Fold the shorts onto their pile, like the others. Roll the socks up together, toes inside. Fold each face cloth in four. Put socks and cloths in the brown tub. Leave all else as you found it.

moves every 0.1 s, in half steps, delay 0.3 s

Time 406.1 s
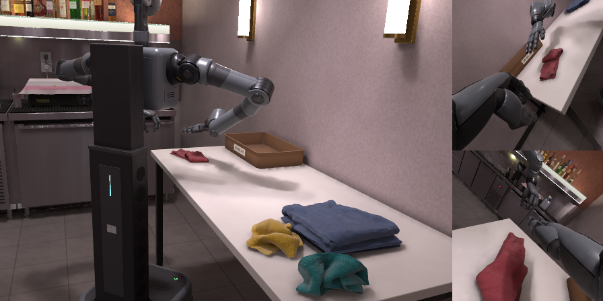C514 R466618747482595524443470576029t558603574i533643597m506653601r478644597e534540652 L401613796521598497403521513028t517475624i526431625m506431624r485431621e306535753

hold
Rt510492504i499495505m500498502r500500501
Rt523468520i498484515m500487511r501495506
Rt514437539i497475521m500476518r501487512
Rt481414546i497474519m500464519r503473520
Rt446415532m500468512r503468519
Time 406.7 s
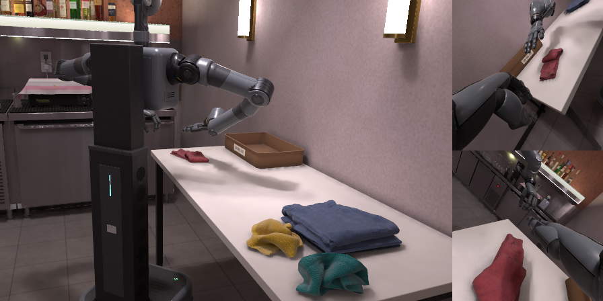C514 R465617748482595525444469577029t558603574i533643597m506653601r478644597e534541652 L401613796521598497403521513028t517475624i526431625m506431624r485431621e306535753

Rt448440513i498485507m500477506
Rt464467500
Rt485485497
Rt491494498
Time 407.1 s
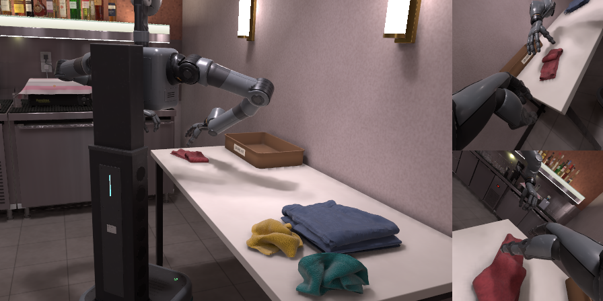C514 R465617748482595525444469577079t556521623i530614620m506618623r481620616e534541652 L401613796521598497403521513028t517475624i526431625m506431624r485431621e306535753

hold
hold
hold
hold
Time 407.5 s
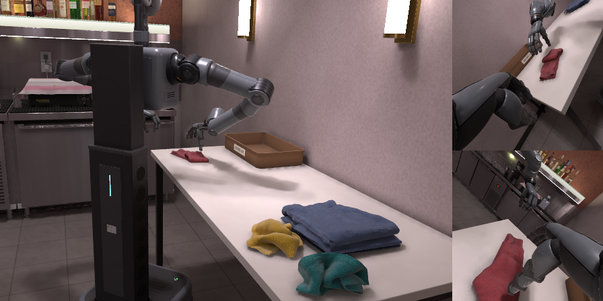C514 R465617748482595525444469577096t520488622i529606623m506607624r482607621e534541652 L401613796521598497403521513028t517475624i526431625m506431624r485431621e306535753

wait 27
R498504501497500499500t500503501i500497501m500496500r500496500
R499510503494502496500t500507502i499493502m500497500r500497500
R499512503494502496500m500495500r500496500
R498510501494500496500t500507501i499493501m500495500r500496500
